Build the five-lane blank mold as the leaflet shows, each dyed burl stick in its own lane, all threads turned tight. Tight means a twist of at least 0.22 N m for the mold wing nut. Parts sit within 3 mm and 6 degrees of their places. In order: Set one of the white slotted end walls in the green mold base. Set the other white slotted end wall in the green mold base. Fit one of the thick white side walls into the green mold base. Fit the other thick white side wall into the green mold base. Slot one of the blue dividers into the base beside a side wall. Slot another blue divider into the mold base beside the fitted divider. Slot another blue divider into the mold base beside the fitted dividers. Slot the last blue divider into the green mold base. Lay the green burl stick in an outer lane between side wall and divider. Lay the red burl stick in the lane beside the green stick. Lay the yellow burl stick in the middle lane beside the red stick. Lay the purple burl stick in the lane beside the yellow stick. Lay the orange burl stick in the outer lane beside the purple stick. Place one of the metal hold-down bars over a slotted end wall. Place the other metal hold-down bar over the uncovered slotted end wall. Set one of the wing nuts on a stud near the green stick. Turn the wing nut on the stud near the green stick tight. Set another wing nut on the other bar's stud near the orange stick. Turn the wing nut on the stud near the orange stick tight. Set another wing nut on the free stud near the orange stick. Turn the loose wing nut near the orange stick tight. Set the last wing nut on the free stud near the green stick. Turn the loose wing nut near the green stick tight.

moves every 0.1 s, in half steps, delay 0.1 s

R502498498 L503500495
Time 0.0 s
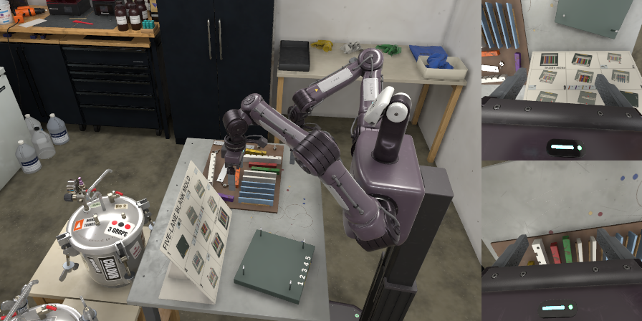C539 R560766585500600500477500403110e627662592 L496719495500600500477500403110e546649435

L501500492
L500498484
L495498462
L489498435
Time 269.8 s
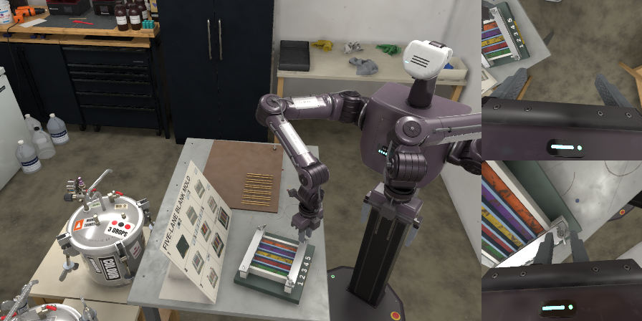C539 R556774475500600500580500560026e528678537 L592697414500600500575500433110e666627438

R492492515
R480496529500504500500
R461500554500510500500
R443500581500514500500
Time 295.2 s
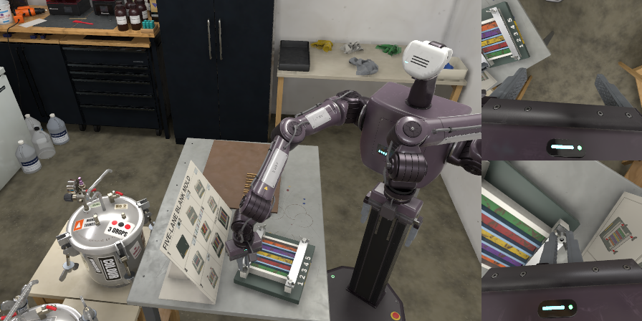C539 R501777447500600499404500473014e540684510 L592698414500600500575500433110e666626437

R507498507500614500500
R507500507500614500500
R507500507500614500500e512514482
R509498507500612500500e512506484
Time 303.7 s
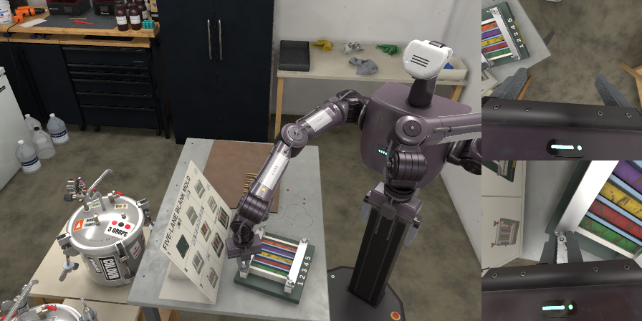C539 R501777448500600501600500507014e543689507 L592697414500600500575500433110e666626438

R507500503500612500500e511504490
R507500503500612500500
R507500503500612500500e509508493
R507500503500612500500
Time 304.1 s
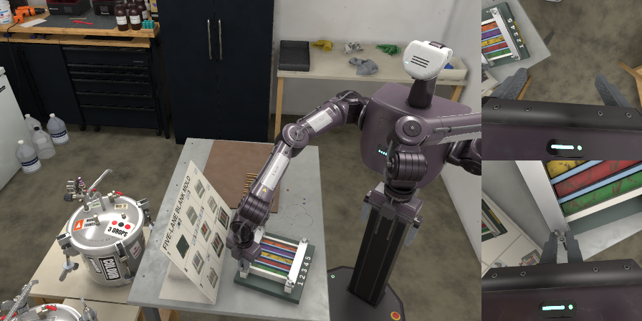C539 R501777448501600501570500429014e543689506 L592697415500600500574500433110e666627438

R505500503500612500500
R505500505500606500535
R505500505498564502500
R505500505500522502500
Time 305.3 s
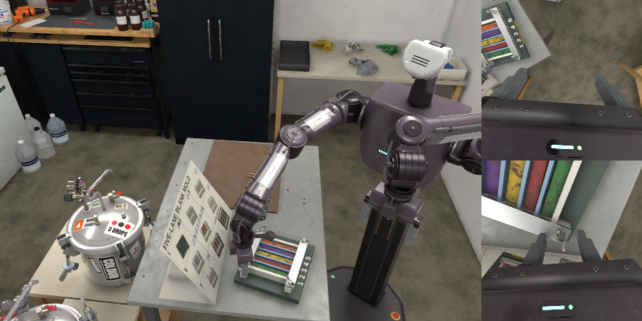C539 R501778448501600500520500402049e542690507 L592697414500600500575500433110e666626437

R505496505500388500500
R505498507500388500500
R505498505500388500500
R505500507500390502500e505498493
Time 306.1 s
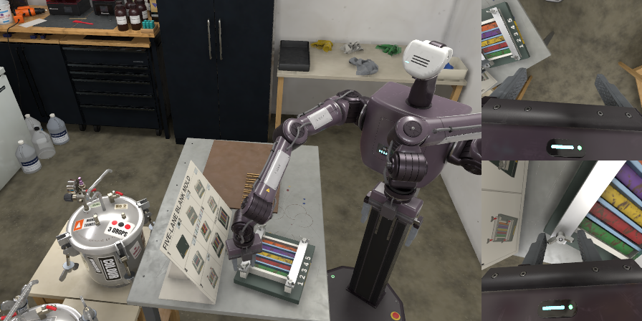C539 R501778448500600501594500535049e542684508 L592697414500600500575500433110e666626437

R505498505500388500500e505508491
R505498505500390500500e505510493
R503498506500390500500e505508493
R503498504498388500500e503508493 Le490500497
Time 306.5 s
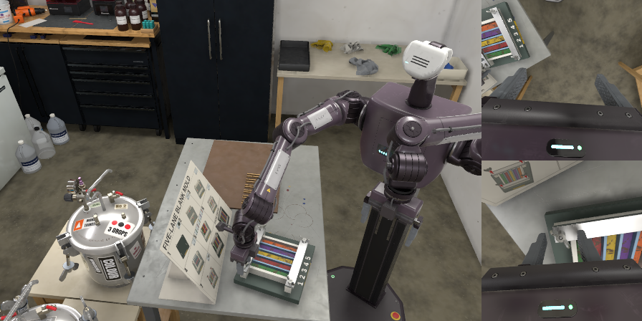C539 R501778448500600501534499594049e541684508 L592697414500600500574500433110e666627438

R505498503498388500500e501506494
R505500505500388500500e507506491
R505500505500388502500e505510493
R504496501498388500500e505508493
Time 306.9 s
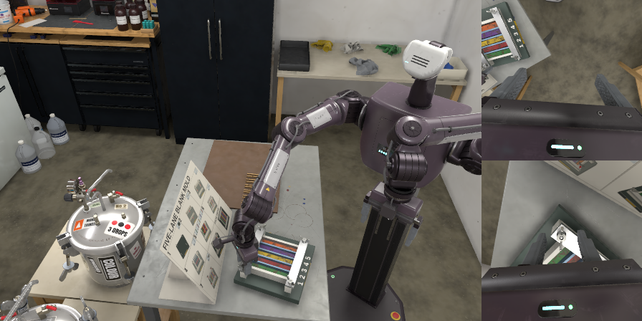C539 R501778448500600500451500587049e541683509 L592698414500600500575500433110e666627438

R503498504500388500500e510510488
R505498505500388500500e506510489
R505498505500388500500e506506489
R505498503500388500500e510510486
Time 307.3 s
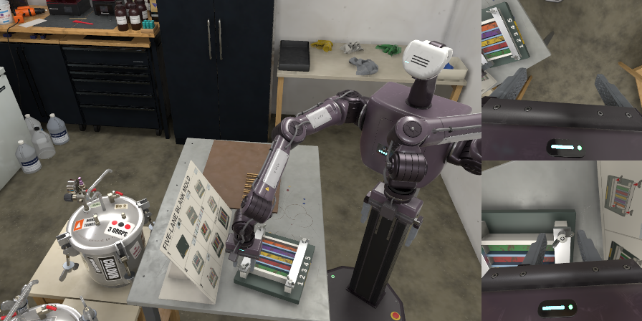C539 R501778448500600499402500520049e540684510 L592697414500600500575500433110e666626437

R505498503500388500500e510508484
R505498503500388500500e510504486
R505496503498388500500
R507498505500396500460
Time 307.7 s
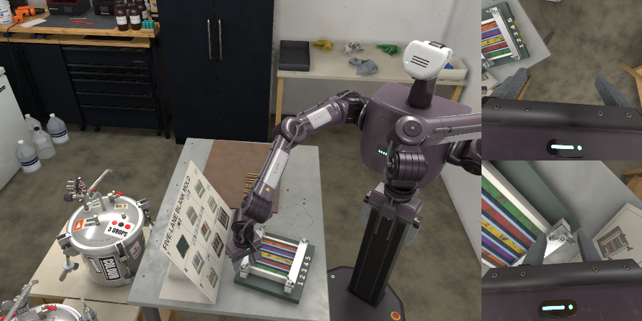C539 R501778448500600499421500438049e541683509 L592697414500600500574500433110e666627438

R503496506500436500460
R505500503500478500460
hold
R505498503500502500462
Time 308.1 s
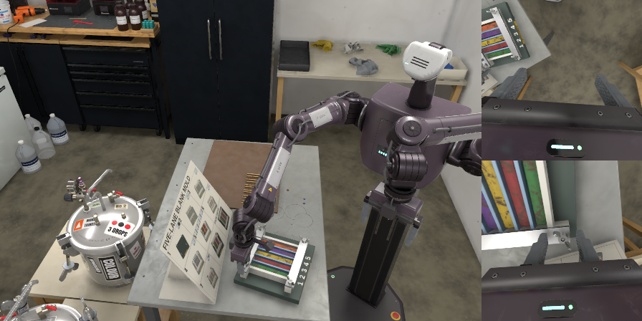C539 R501778448501600500461500408038e541680509 L592697414500600500575500433110e666627438

hold
hold
R505498505500500500500
hold
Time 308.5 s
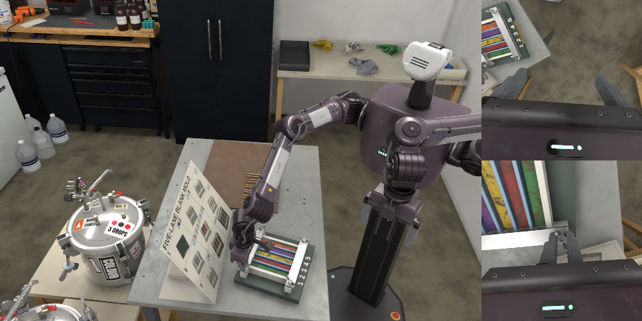C539 R501778448501600500461500408014e541680509 L592698414500600500575500433110e666627438

hold
hold
R505498505500548500500
R505498505500596500500
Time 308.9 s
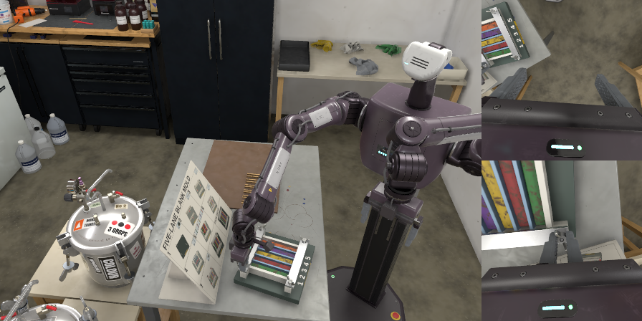C539 R501778448501600499456500410014e541680509 L592697414500600500575500433110e666627438

R505498505500612500500
R505498507500612500500
R505498507500612500500
R507498507500612500500
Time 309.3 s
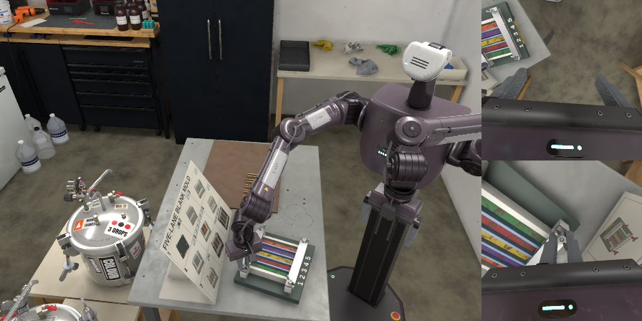C539 R501778447500600499404500473014e540685510 L592697414500600500575500433110e666627438

R507498507500614500500
R507498507500614500500
R507498509500612500500e510514486
R509498509500612500500e510506486
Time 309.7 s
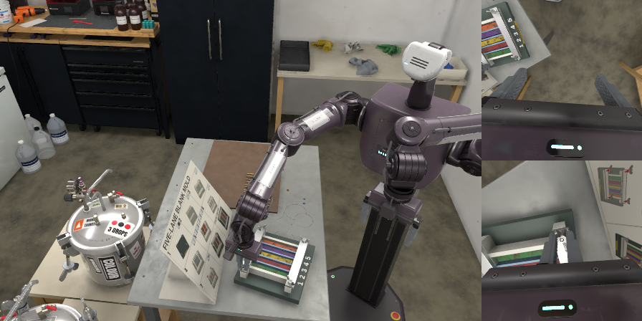C539 R500778448499600499417500556014e540689510 L592697414500600500575500433110e666627438

R509498507500612498500e514506484
R509498507500612498500e516508484
R509498507500610500500e514508484
R511498506500612500500e512506484
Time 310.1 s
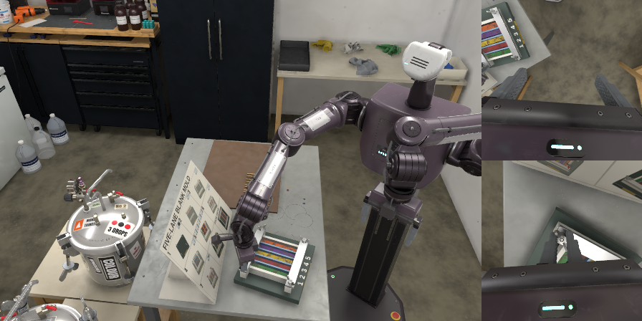C539 R500778448499600500489500599014e541689509 L592697414500600500574500433110e666627438

R511498506500612500500e514508482
R511498504500612500500e516510484
R511498504500612498500e516508484
R511498504500610498500e514506482
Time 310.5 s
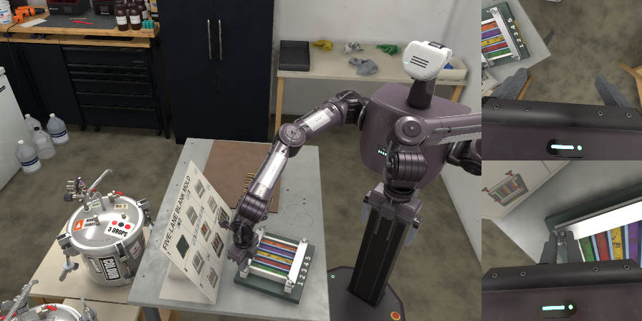C539 R500778448499600501568500573014e541689508 L592698414500600500574500433110e666627438

R509498505500612500500e514508482
R508498503500612500500e514506484
R508498503500612500500e512506484
R508498503500612500500e512510486
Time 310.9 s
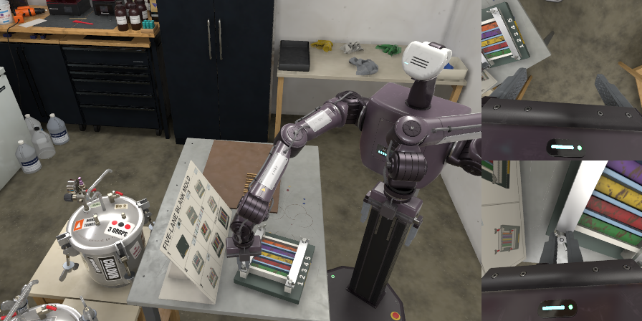C539 R501778448500600501600500497014e542689508 L592697415500600500574500433110e666627438

R508498503500614500500e512508488
R507498503500486500500e510506488
hold
hold
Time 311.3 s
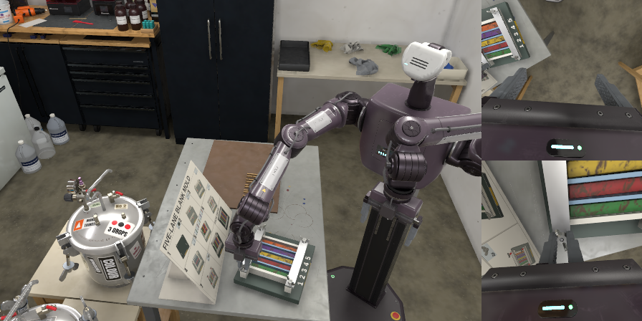C539 R501778448500600501595500469015e542689507 L592698415500600500575500433110e666627438

hold
hold
R507496505498498500512
hold
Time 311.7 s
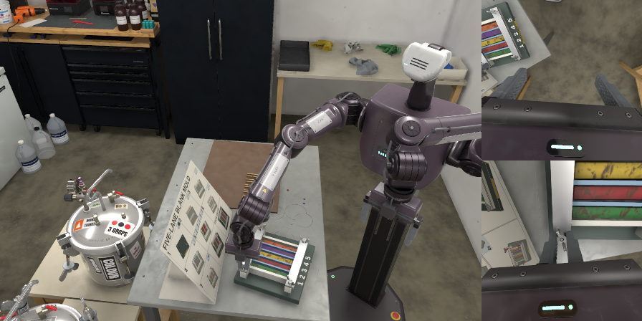C539 R501778448500600501596500471014e543689507 L592697414500600500575500433110e666628439

R507496505500498500500
hold
hold
R505498505
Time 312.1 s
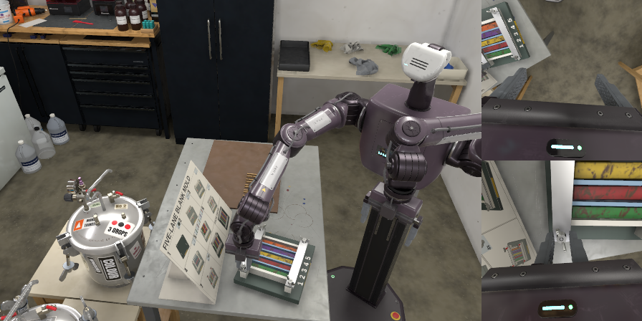C539 R501778448500600501596500472026e542689508 L592697414500600500575500433110e666628439

hold
R505494505
R505488505
R505478505
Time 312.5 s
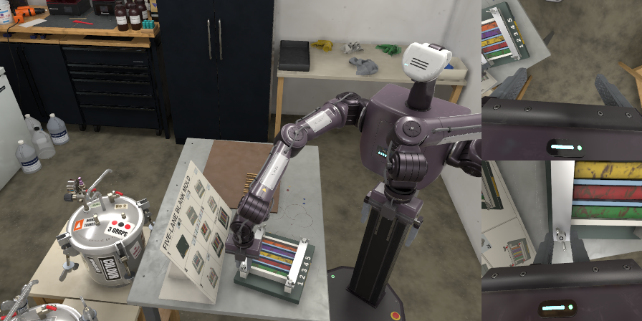C539 R501777448500600501596500472026e542689507 L592697414500600500575500433110e666628439

R507470505498500500500
R507474507e497480505
R507484509500500500534
R514488516
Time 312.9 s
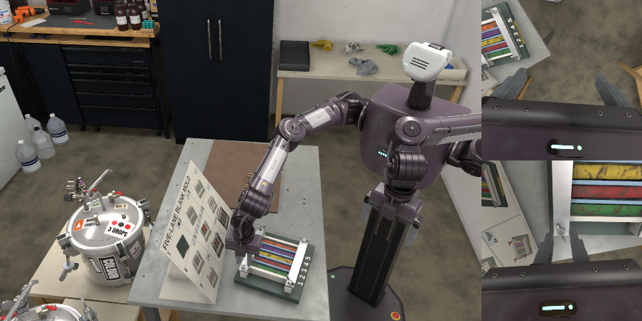C539 R501772448500600500596500472026e540685510 L592697414500600500575500433110e666627438

R526490529
R541474545
R553454559498500502500e463456578
R553440561e476438572
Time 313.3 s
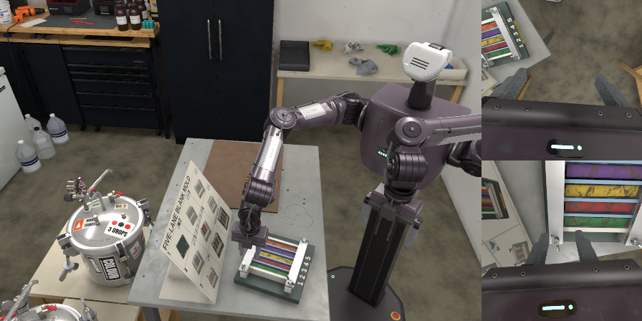C539 R507768455500600500596500472050e534680520 L592698414500600500575500433110e666627438

R550442553e492442554
R537458535502500498500e500460530
R521476517e503480508
R507490505e504490497
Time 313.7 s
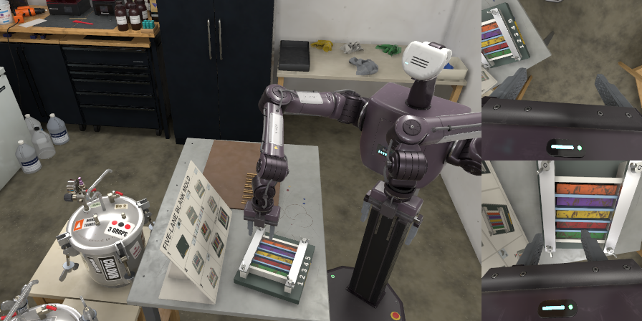C539 R516757465499600499596501472060e530668535 L592697415500600500575500433110e666627438

R502498502
hold
hold
hold
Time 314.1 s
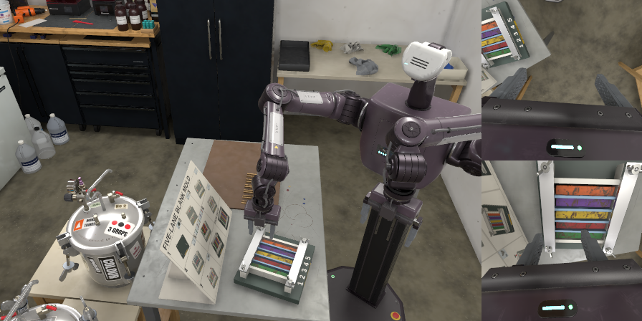C539 R516757465500600500596500472060e531667536 L592698414500600500575500433110e666627438

R504496501
R504496501
hold
hold
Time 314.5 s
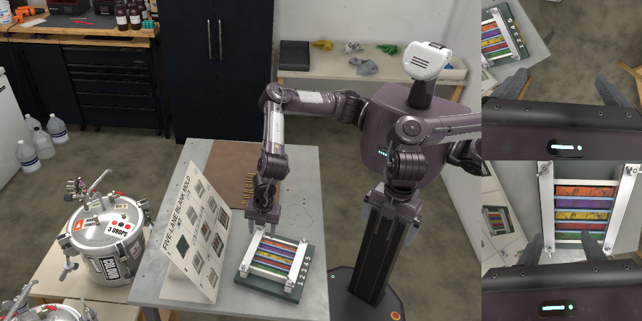C539 R517756465500600500596500472060e531667536 L592697415500600500575500433110e666627438

hold
hold
hold
hold
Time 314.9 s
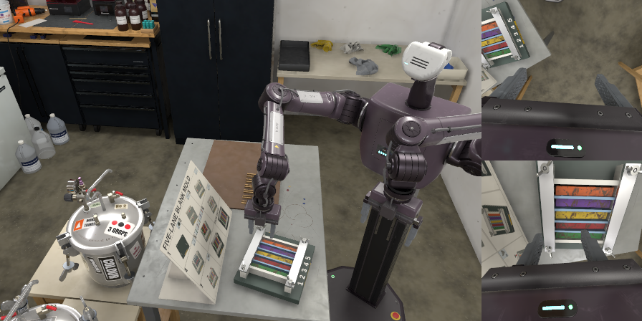C539 R517756465500600500596500472060e531667536 L592697414500600500575500433110e666627438

hold
hold
hold
hold
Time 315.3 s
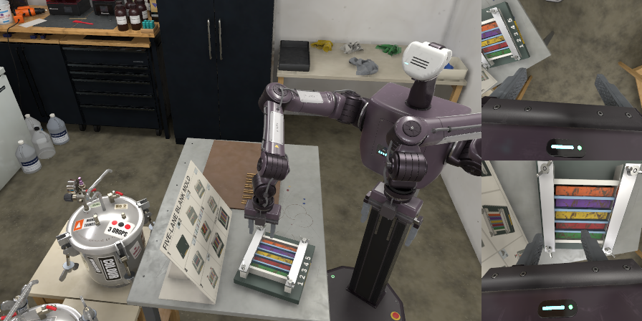C539 R517756465500600500596500472060e531667536 L592697414500600500575500433110e666627438

done
